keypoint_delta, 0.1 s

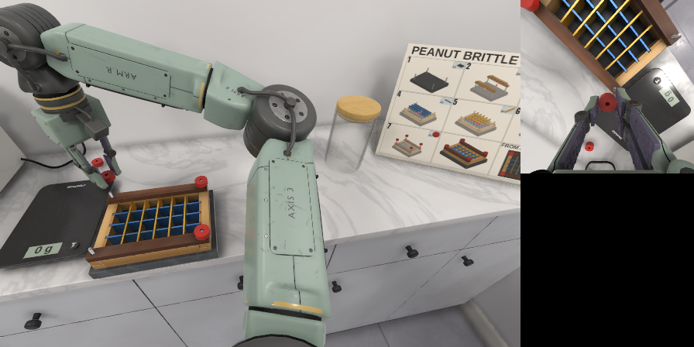R -314 333 364, 0 100 0, -54 0 -84, 25. Base. Head 9 43. Camera 449, 0 68 73, 100 0 0

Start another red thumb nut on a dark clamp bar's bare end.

R500508486483501479517501519 B500500500
